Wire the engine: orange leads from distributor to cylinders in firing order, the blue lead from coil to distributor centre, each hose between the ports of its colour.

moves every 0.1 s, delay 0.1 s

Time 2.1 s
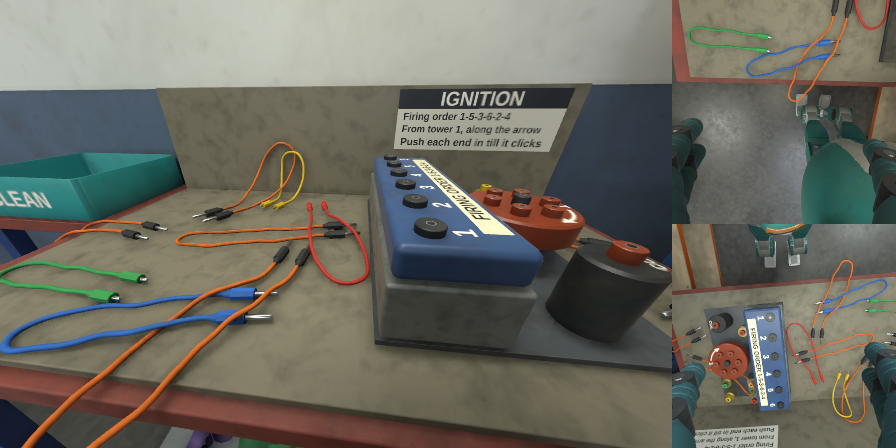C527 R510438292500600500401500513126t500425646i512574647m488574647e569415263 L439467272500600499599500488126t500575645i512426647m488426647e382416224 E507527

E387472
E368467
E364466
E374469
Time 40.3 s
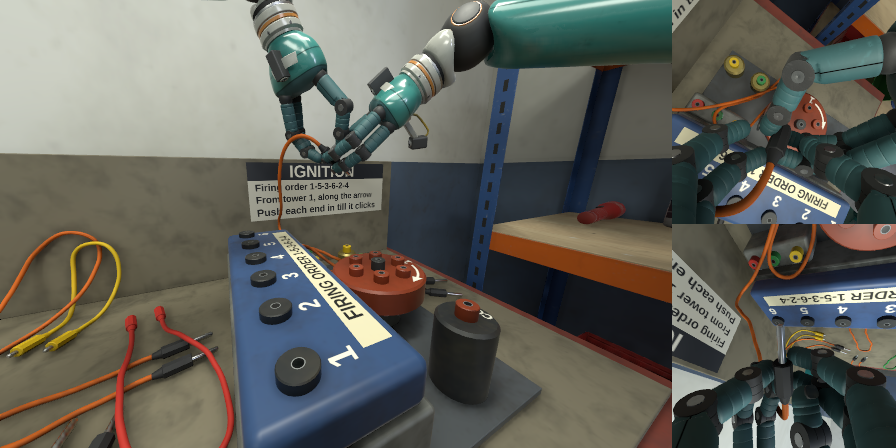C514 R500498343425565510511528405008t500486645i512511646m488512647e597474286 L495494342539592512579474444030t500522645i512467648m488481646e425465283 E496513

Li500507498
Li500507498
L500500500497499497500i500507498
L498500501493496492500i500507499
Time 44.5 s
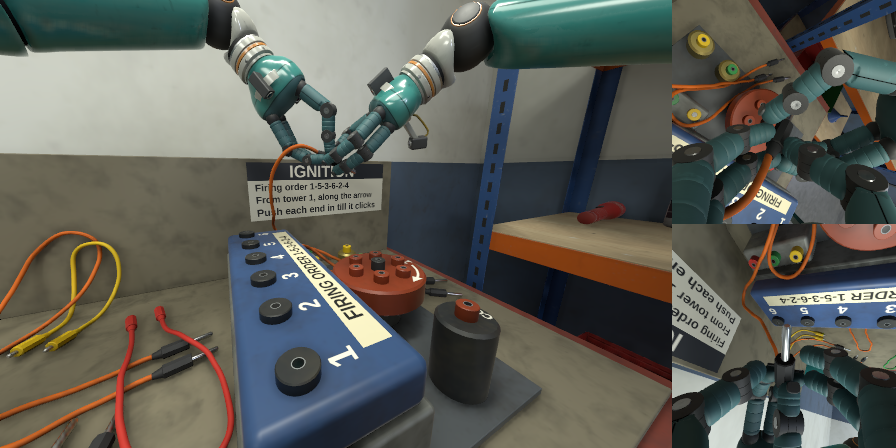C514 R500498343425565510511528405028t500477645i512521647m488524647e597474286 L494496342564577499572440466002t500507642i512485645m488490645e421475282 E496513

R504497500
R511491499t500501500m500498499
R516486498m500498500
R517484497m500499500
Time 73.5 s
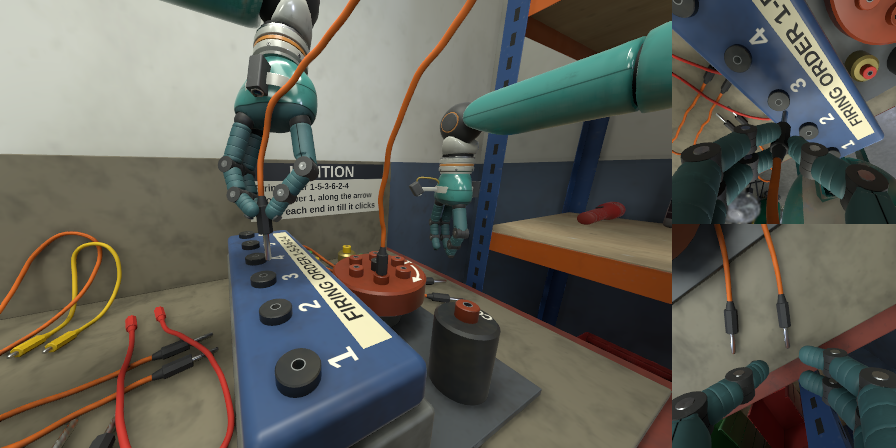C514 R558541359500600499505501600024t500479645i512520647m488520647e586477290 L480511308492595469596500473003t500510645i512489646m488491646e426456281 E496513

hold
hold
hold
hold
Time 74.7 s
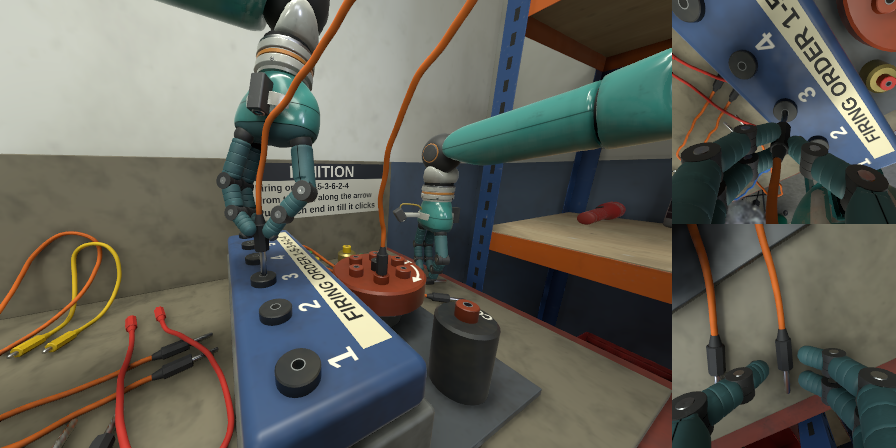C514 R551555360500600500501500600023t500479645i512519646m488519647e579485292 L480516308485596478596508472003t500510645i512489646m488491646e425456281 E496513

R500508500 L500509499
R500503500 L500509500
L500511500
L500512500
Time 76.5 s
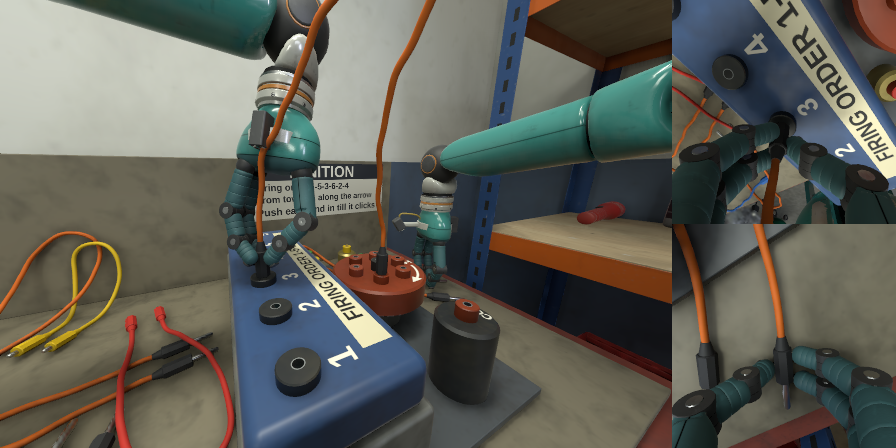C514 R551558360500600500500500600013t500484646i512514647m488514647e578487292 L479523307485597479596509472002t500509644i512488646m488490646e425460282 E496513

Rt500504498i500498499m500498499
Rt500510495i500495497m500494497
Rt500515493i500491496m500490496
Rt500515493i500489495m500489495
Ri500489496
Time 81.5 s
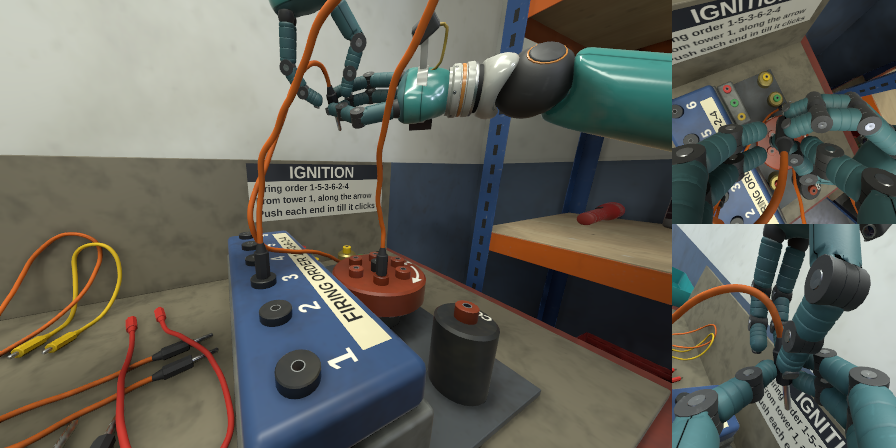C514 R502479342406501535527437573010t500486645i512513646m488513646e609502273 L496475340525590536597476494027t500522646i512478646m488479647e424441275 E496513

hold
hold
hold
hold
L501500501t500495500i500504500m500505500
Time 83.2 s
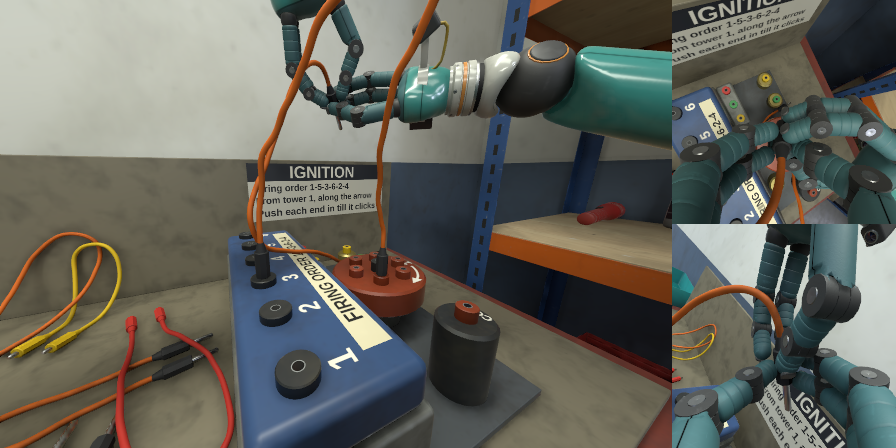C514 R502479342406501535527437572009t500487645i512513646m488514646e609502273 L496475340525590536597476494008t500512646i512488647m488485647e425441276 E496513

Lm500522490
Lt500480490i500518492m500519492
Lt500485493i500516493m500516494
Rt500509496i500492497m500491497 Lt500483491i500518491m500517492
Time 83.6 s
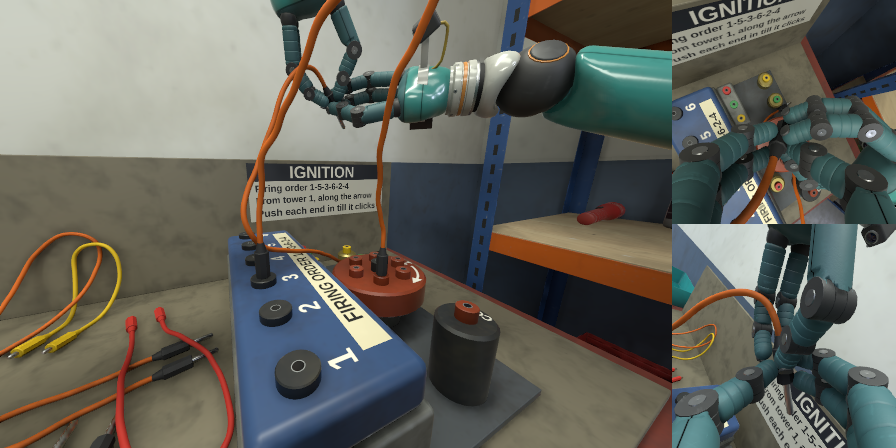C514 R502479342406501535527436572009t500487645i512512646m488514646e609502273 L496475340524590536597476494006t500509645i512487647m488486647e425441276 E496513

Rt500503499i500497499m500497499 Lt500480489i500520490m500519491
Rt500499500i500501500m500501500 Lt500478487i500521489m500521490
Rt500498500i500502500m500502500 Lt500478488
Rt500496500i500503499m500503499 Li500522489
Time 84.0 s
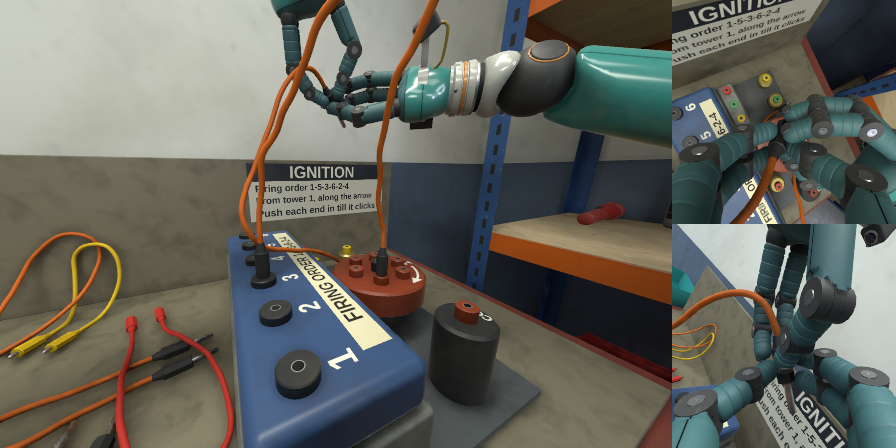C514 R502479342406501535527437572012t500486645i512514647m488516647e609502273 L496475340524590536597476494004t500508644i512487647m488486647e425441276 E496513

Rt500495500i500503499m500503499 Lt500480489
Rt500491501i500506500m500506500
Rt500490501i500506500m500503500 Li500523489
Rt500489502i500504500
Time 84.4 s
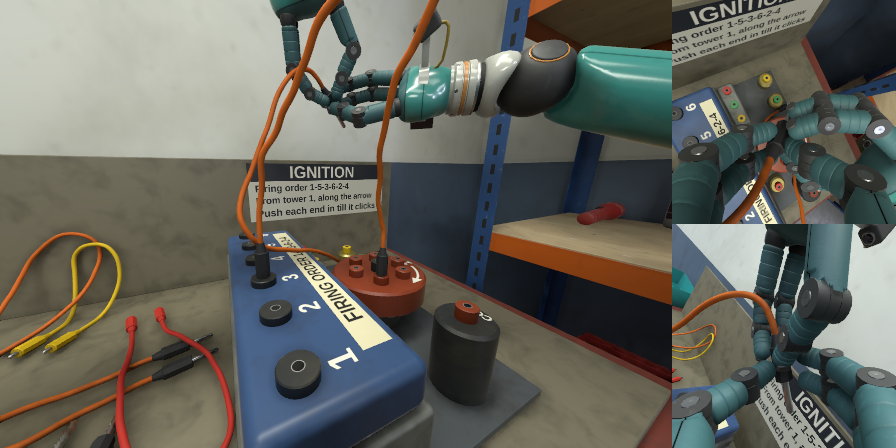C514 R502479342407500535527437572018t500484644i512518646m488520646e609502273 L496475340524590536597476494003t500508644i512486647m488488646e425441276 E496513

Rt500489502
R499502499
R507502496t500490502
R515502492t500491502
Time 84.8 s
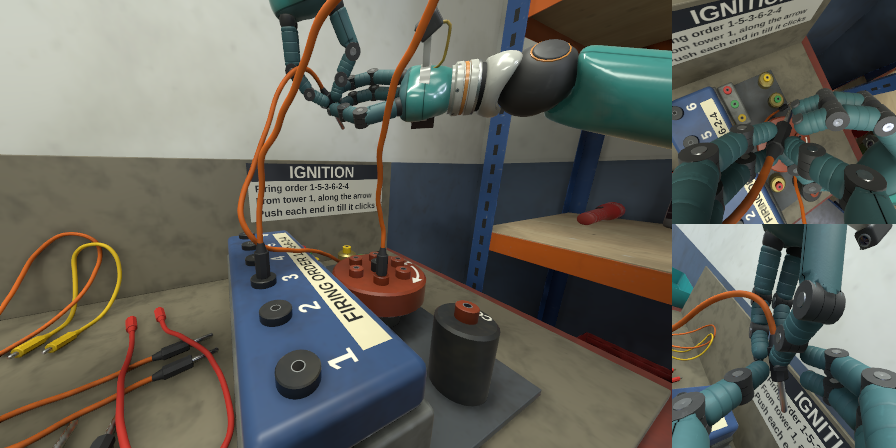C514 R503478342406500535527437572025t500479644i512521646m488521646e610502273 L496475340524590536597476494002t500507644i512486647m488489646e425441276 E496513

R520501491t500497501 L501499500t500483491i500522489m500511495
R521500492t500504500 Lt500488495i500519491m500506498
R513500495t500506499
hold
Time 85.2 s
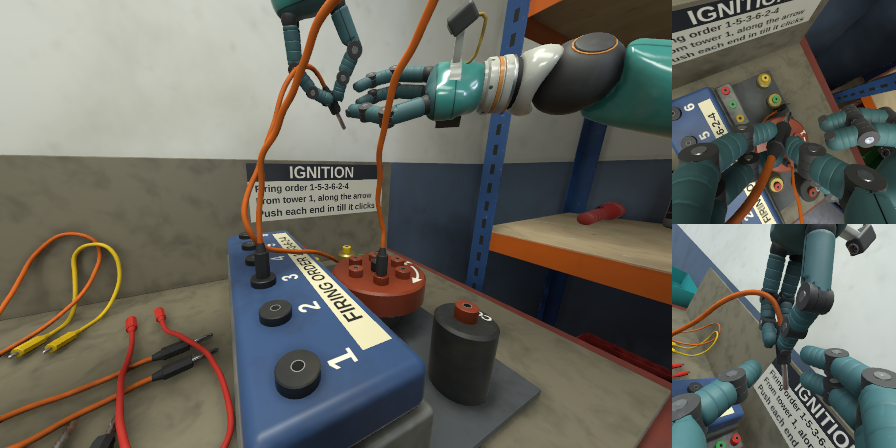C514 R511479338407501536527437572030t500474646i512521646m488521646e615504268 L497475340525590536597476494002t500508644i512486647m488492645e425441276 E496513

Rt500503500 Lt500487494
hold
R501500500 L501499500
R507501499501500498500 L507496500500501500500
R513504497502500495500 L513494499501503502500
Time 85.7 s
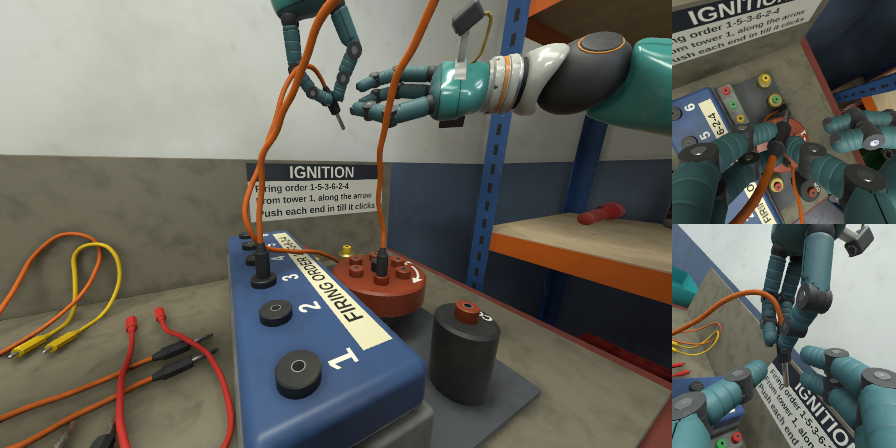C514 R511479338406501535527437573026t500478646i512521646m488521646e615504267 L497475341525590536597476494002t500509645i512487647m488492645e425441276 E496513

R519510497505499487500e515484493 L514496499503512507500
R523517498508498479500 L513501500505521513500
R527522500510496472500 L511505501505527517500
R529525501511494467500 L511505500506532519500
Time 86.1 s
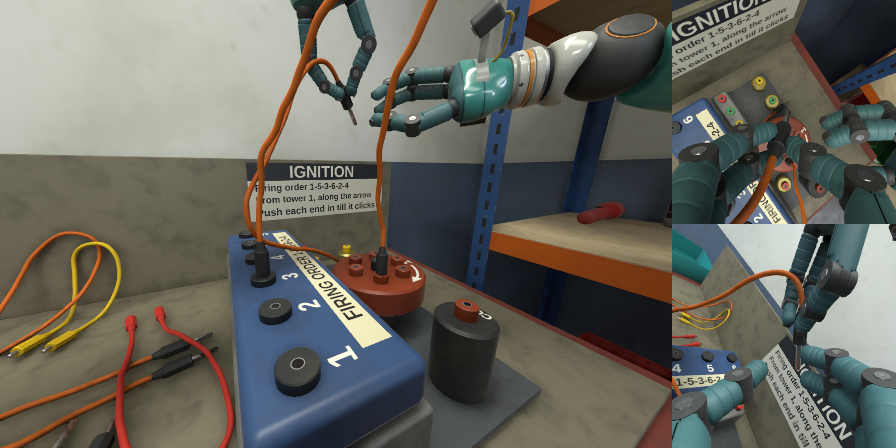C514 R519483337407515535514428568026t500478646i512521646m488521646e621498264 L502473341522591535596486477002t500509645i512487647m488492645e432439277 E496513

R530528501510492465500 L510507500505534520500
R530528500510489465500 L509508500504534520500
R530528501509487466500 L509508500503535519500i500520490m500505498
R529528502507485466500e493478510 L509508500502535519500
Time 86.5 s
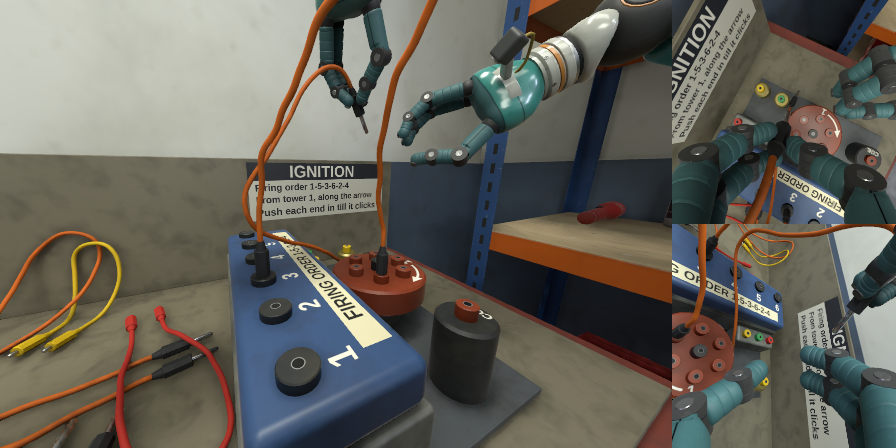C514 R532495337421553530468422554026t500478646i512521646m488521646e623487264 L506476340512594533574514434002t500509645i512487647m488492645e442440278 E496513

R528528502505483467500 L509509500502535519500
R528528501504481468500 L509510500501536519500
R528531501502480468500 L509515500499536519500
R527528502500479470500 L510517501499535518500
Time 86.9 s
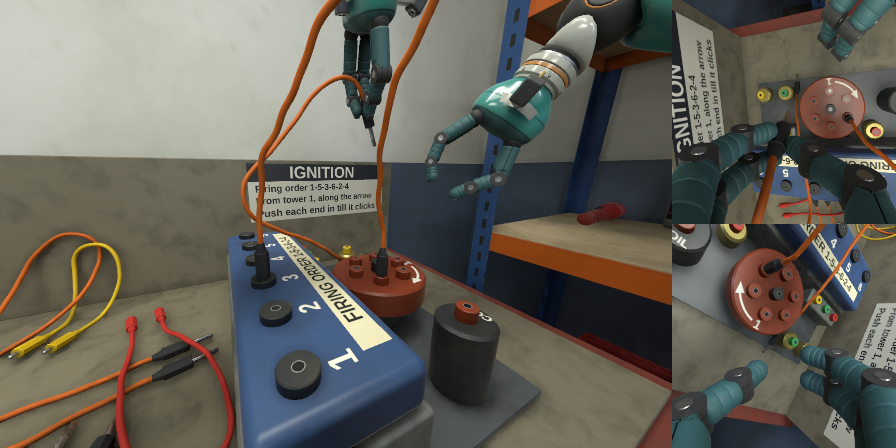C514 R545509337449584519423445534026t500478646i512521646m488521646e620480269 L510480340502595530524529407002t500509645i512487647m488492645e451441278 E496513

R523524501498481474500 L510521500498535517500
R518520500497484479500 L510527500497533517500
R513514501498489486500 L509533500497526513500
R509509501498493491500 L508537499498519509500
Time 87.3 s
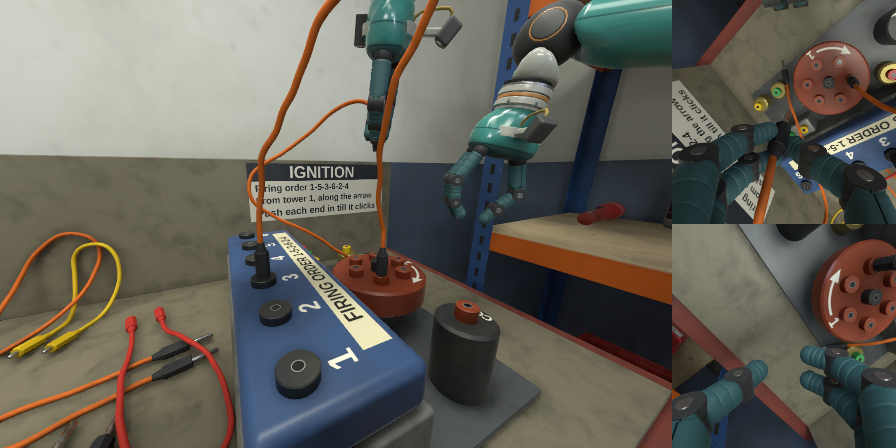C514 R556520337480598507402480509026t500478646i512521646m488521646e613478276 L514489340493596528469524408002t500509645i512487647m488492645e461446278 E496513

R504505500499496495500 L506538499499511505500
L505536499
L505536499500501500500
L505535499
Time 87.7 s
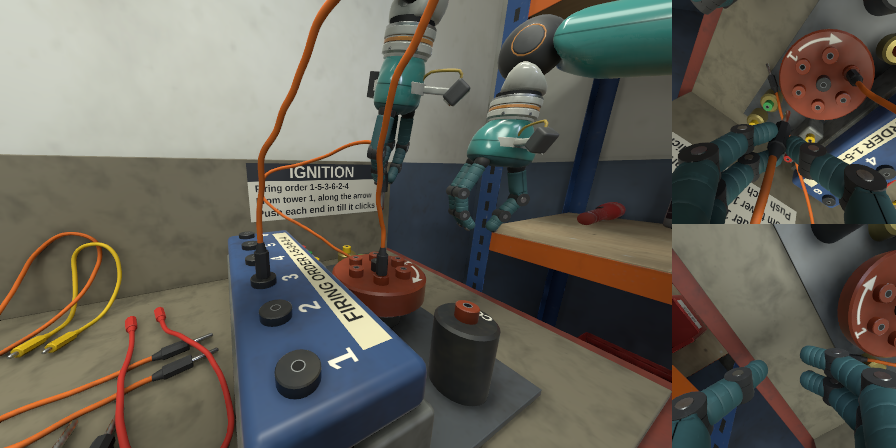C514 R559522338489599504401489502026t500478646i512521646m488521646e611478277 L516505340489596527451519415002t500509645i512487647m488492645e463453280 E496513

L503528500
L502519500
L501509500t500487494i500521489m500504498
hold
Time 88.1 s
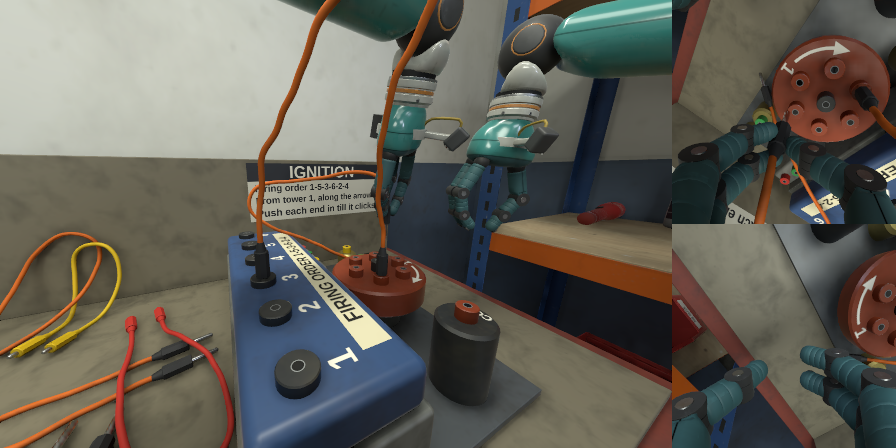C514 R559522338489599504401489503026t500478646i512521646m488521646e611478277 L518517340489596527450519415002t500509645i512487647m488492645e463460281 E496513

hold
hold
L500500500
hold
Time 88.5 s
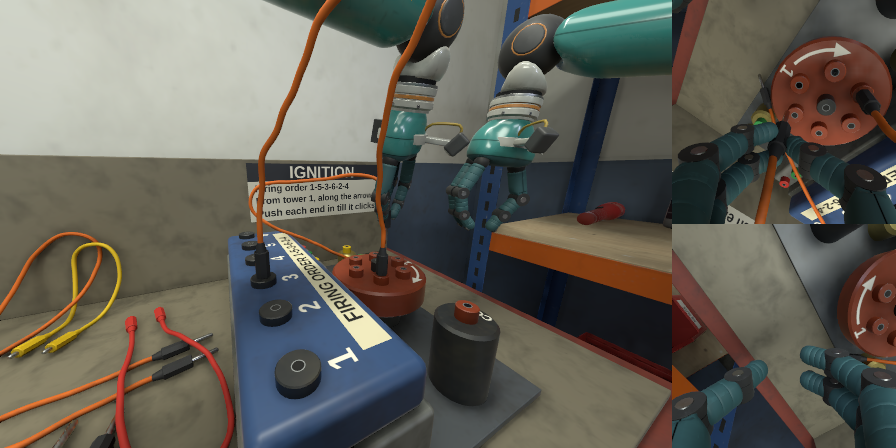C514 R559522338489599504401488503026t500478646i512521646m488521646e611478277 L518518340489596527450519415002t500509645i512487646m488492645e464460281 E496513

hold
L496503501499500501500
L492506501498500502500
L491508501
L493508502499499501500m500503499
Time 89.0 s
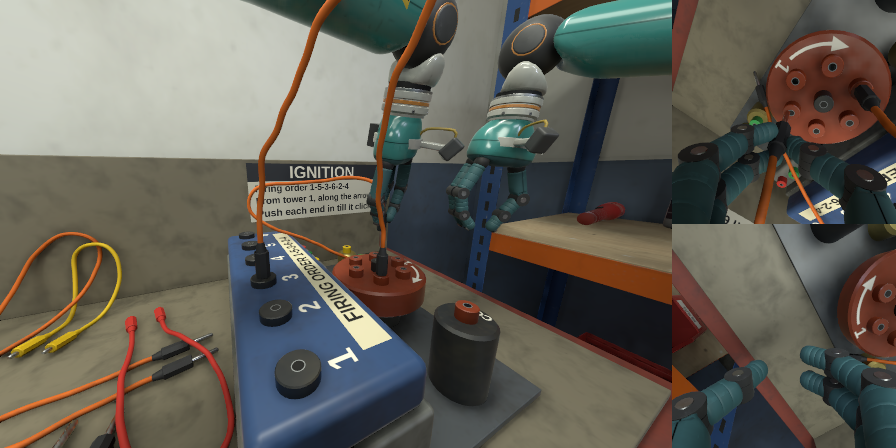C514 R559522338489599504401488503026t500478646i512521646m488521646e611478277 L516520341488596526450516415002t500509645i512487646m488492645e463461282 E496513

L497509501
L500509500
L500509500
L500509500
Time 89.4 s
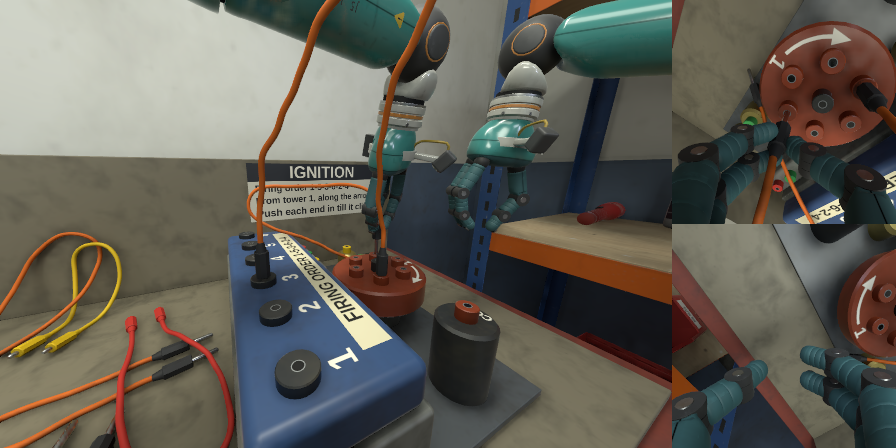C514 R559522338489599504401488503026t500478646i512521646m488521646e611478277 L514524341487596525451516414002t500509645i512487646m488492645e462463282 E496513

L500509499
L500509499
L499511500t500485492i500523487m500505498
L500514500t500483491i500525486m500507497
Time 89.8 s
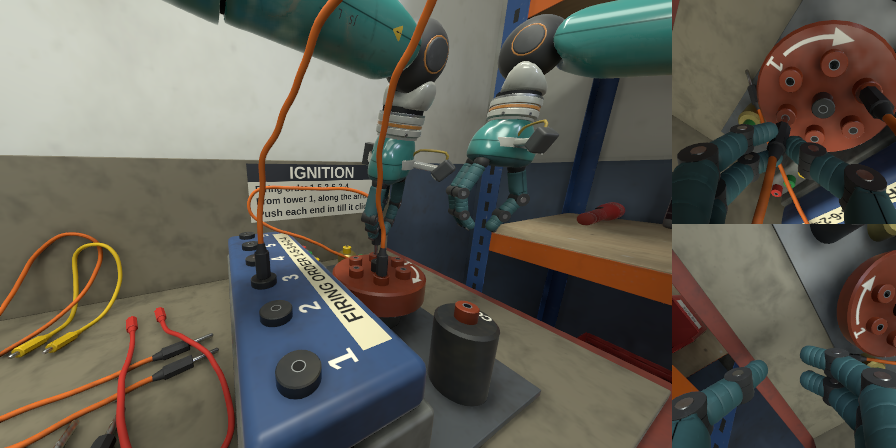C514 R559522338489599504401488503026t500478646i512521646m488521646e611478277 L514526341487596526451516415002t500508644i512487646m488492645e462464282 E496513

L500515501t500481490i500527485m500509497
L499514500
L498517500t500480488i500520492m500514493
L498518501
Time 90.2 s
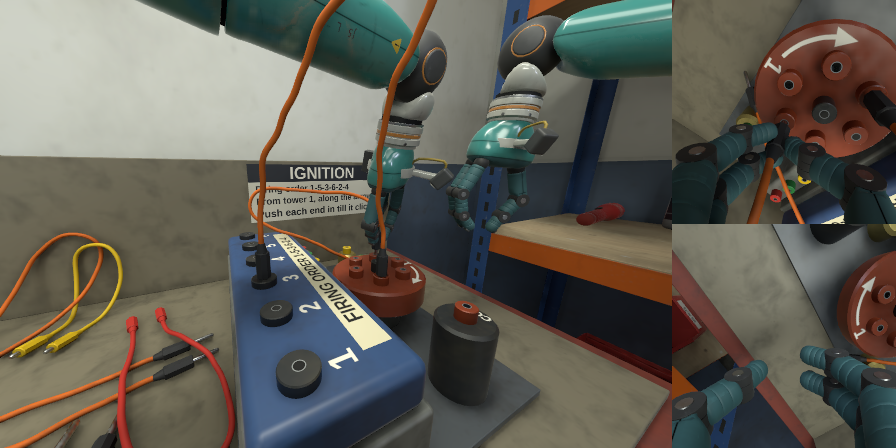C514 R559523338489599504401488503026t500478646i512521646m488521646e611478278 L514529342487596526451517415000t500507643i512486645m488492645e462466283 E496513

L498518501
hold
hold
hold
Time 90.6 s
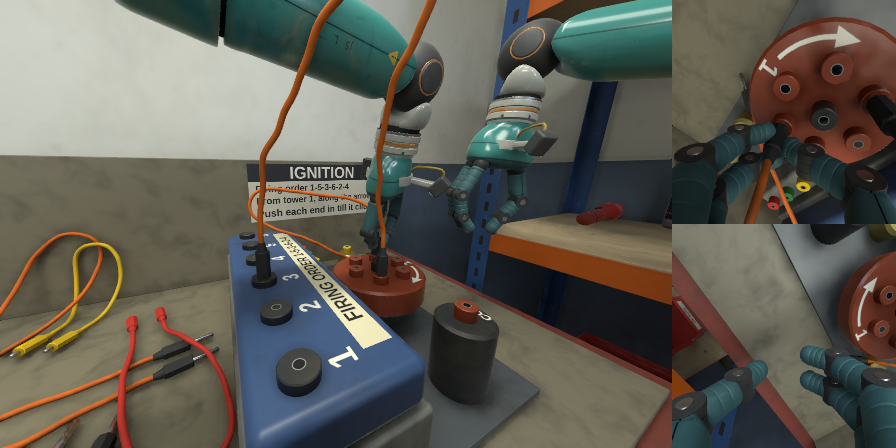C514 R559523338489599504401488503026t500478646i512521646m488521646e611478277 L514531341488596526451516415000t500506642i512485646m488493644e462467283 E496513

hold
hold
hold
R501500502
hold
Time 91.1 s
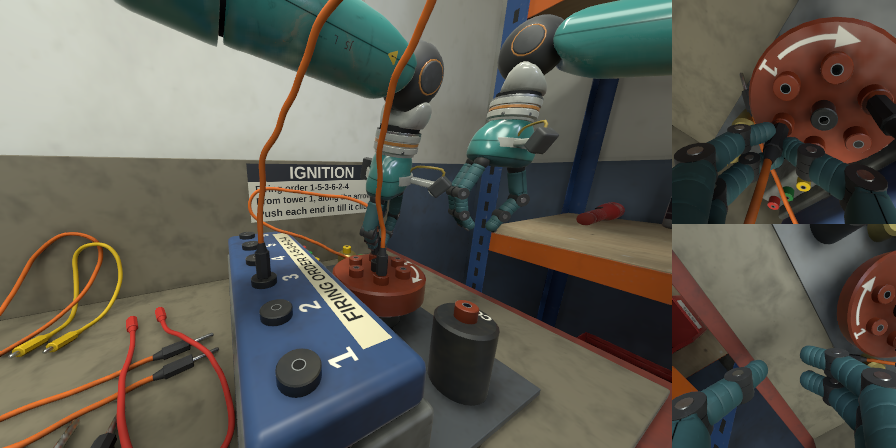C514 R559522338489599504401488503026t500478646i512521646m488521646e611478277 L514531341488596526451517415000t500506642i512485646m488493644e462467283 E496513

R500500502
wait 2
L499505501
L499503501
L499501501
L499499501
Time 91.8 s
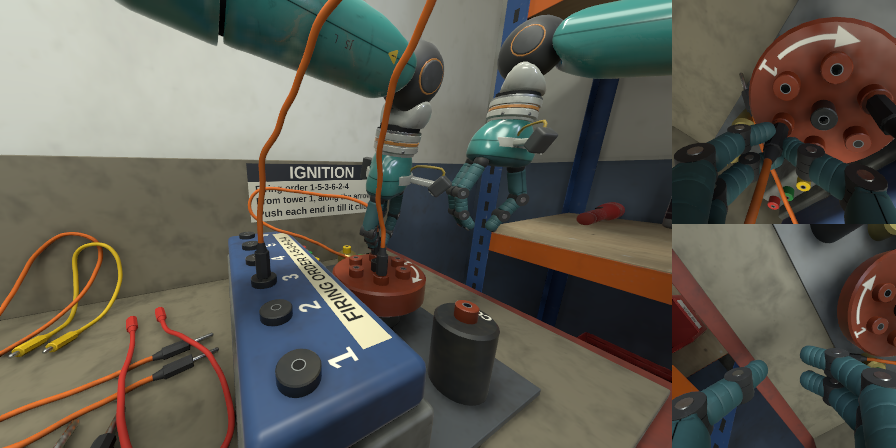C514 R559522338489599504401488503026t500478646i512521646m488521646e611478277 L514531341488596525451516415000t500506642i512485646m488493644e462467283 E496513

hold
hold
hold
hold
R500502500
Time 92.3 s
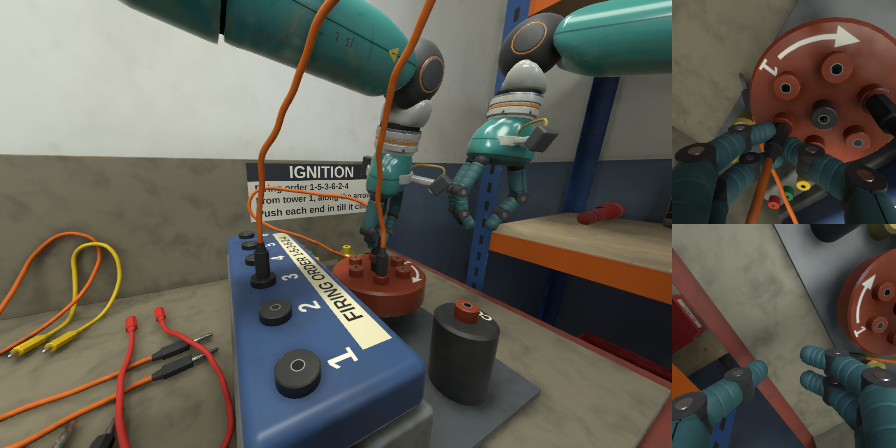C514 R559522338489599505401488503026t500478646i512521646m488521646e611477277 L514531341487596525450516415000t500506642i512485646m488493645e462467283 E496513

R499503499
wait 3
Lt500490495i500511496m500507497
Lt500499500i500501500m500501500
Lt500502500i500499500m500499500
Lt500503500i500498500m500497500
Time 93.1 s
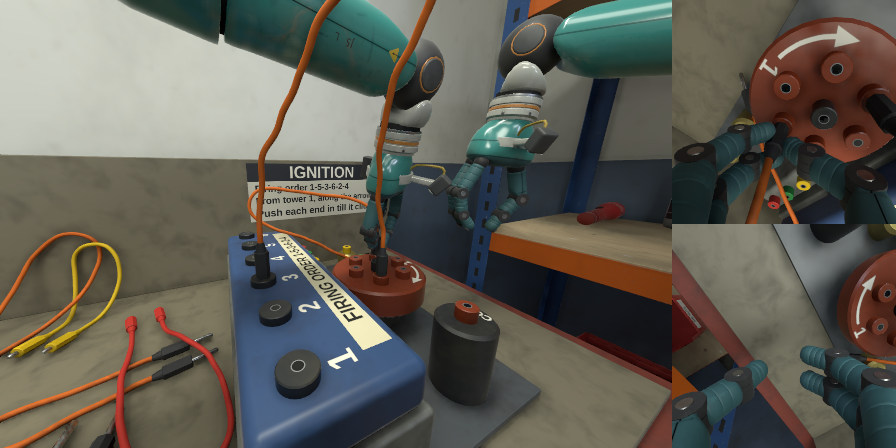C514 R559523338489599504401488503026t500478646i512521646m488521646e611478277 L514531341487596525450516415001t500507643i512484646m488492645e462467283 E496513

Lt500503500i500497500m500496500
Lt500508501i500494500m500491500
Lt500510502i500493501m500488501
Lt500509502i500493500m500487501
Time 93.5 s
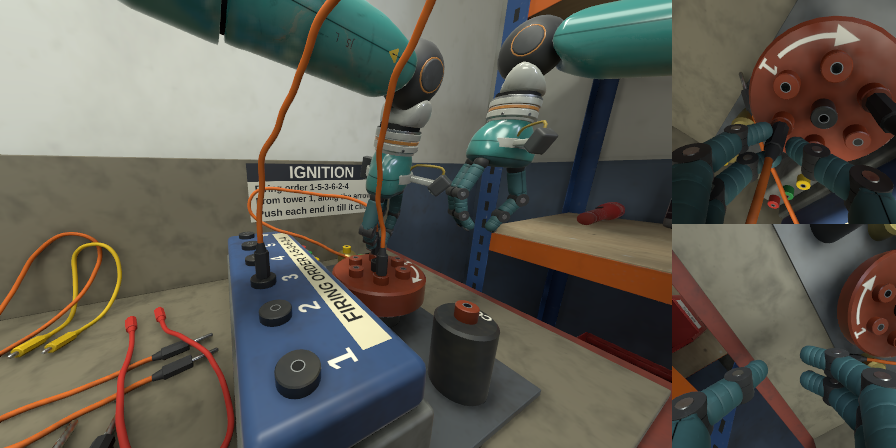C514 R559523338489599504401488503026t500478646i512521646m488521646e611478277 L514531341487596525450516415008t500511643i512481646m488489645e462467283 E496513

Li500499500m500494501
Lt500503501i500503500m500499501
hold
Lm500501500
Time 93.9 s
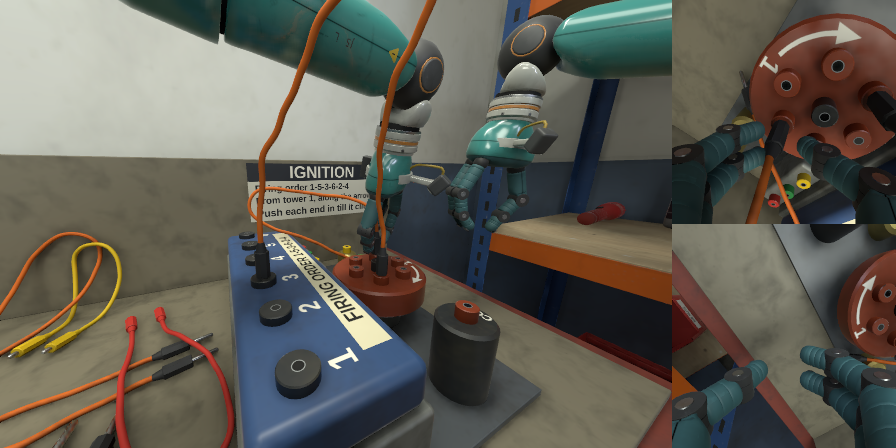C514 R559523338489599504401488503026t500478646i512521646m488521646e611478277 L514531341487596525451516414024t500520645i512477647m488479646e462467283 E496513

L500497499t500501500
L501491499
L504483500
L508477500
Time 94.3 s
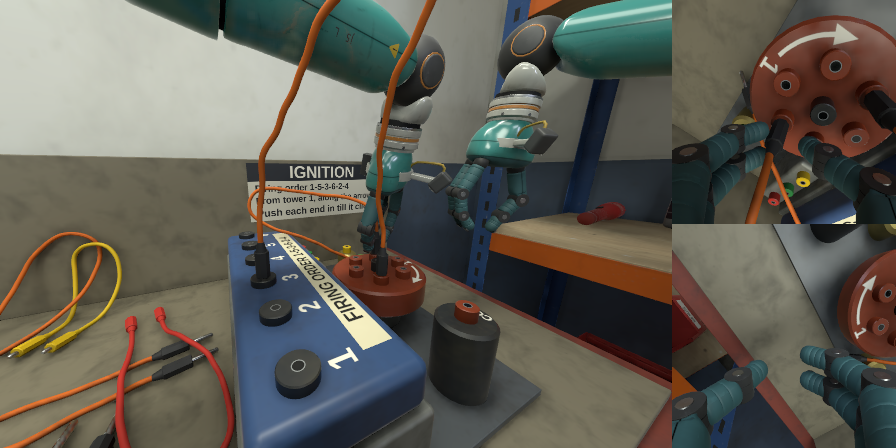C514 R559523338489599504401488503026t500478646i512521646m488521646e611478277 L514529341487596525451516414024t500521645i512480647m488480646e462466283 E496513

L512472500
L516467501
L513465502
L506465502
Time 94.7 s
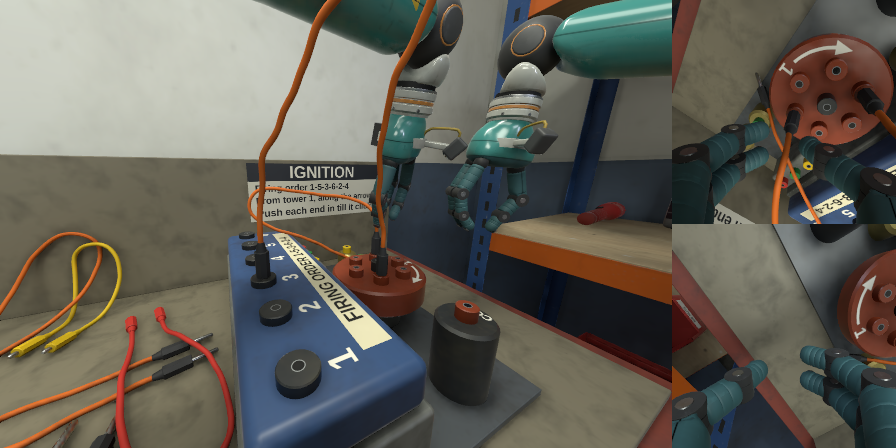C514 R559523338489599504401488503026t500478646i512521646m488521646e611478277 L519517341487596525451516414024t500521645i512480647m488480646e468461280 E496513

L499471502
R500500500 L498479501
L498489501
L499495500500500501500
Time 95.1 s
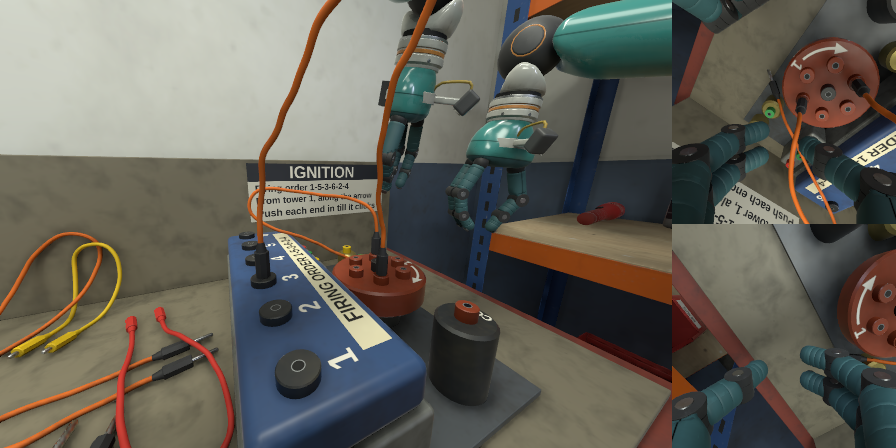C514 R559523338489599504401488503026t500478646i512521646m488521646e611478277 L520505342488596525451516415024t500521645i512480647m488480646e472455278 E496513

hold
hold
hold
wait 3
R500499500
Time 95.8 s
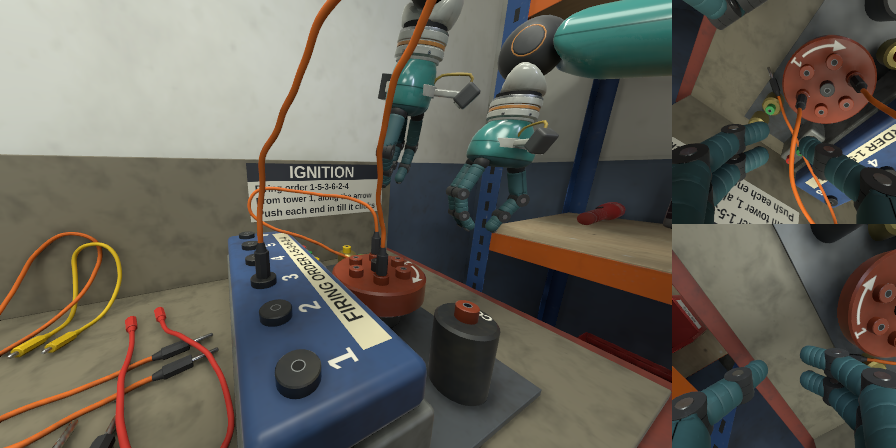C514 R559523338489599504401488503026t500478646i512521646m488521646e611478277 L520503342487596525450515415024t500521645i512480647m488480646e472454277 E496513

hold
hold
hold
R497500503499505502500t500501499 L495495498t500502500i500499500m500499500
R494500506498510503500t500505498i500497499m500497499 L488487496
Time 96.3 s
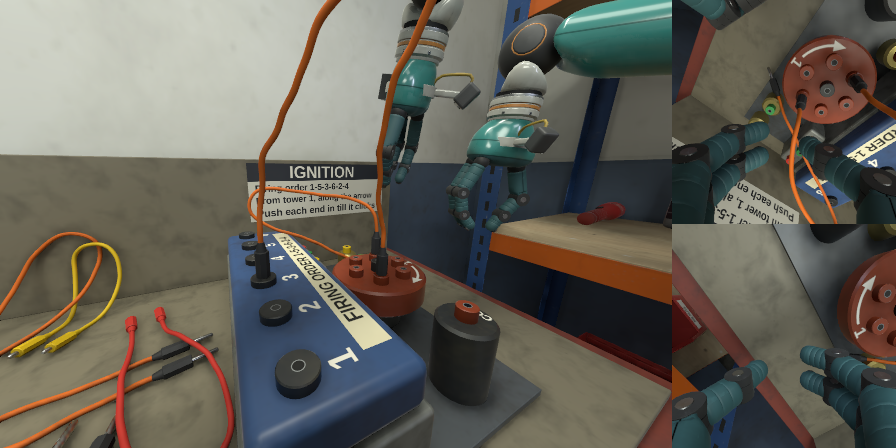C514 R559522338489599504401488503026t500478646i512521646m488521646e611478277 L520503342487596525450515415024t500521645i512480647m488480646e472455277 E496513

R489500510496517506500t500504500i500497500m500497500 L477477494501497498500
R484499514494524508500t500502500i500498500m500498500 L469471491501492496500i500499500m500499500
R480499517491530510500t500506498i500495499m500495499 L465471490502481491500
R477499519489533511500t500501500i500500501m500500501e480502513 L466474491503470485500
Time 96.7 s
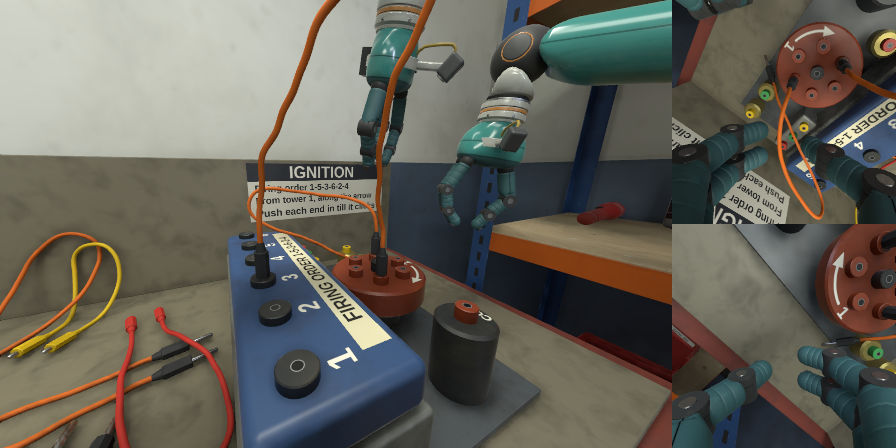C514 R555522342481598502406481528020t500482645i512519646m488518646e607479280 L511495339488596525455518412026t500523645i512479647m488479647e459448279 E496513

R477499521487535511500t500505499i500496499m500496499 L468479493503465483500
R477499521486534510500t500498502i500500501m500501501 L472483494502464482500
R475500521485534510500t500502499i500497499m500497499 L475486495501464482500
R473502520484534509500t500497501i500501501m500501501 L476487496500464482500
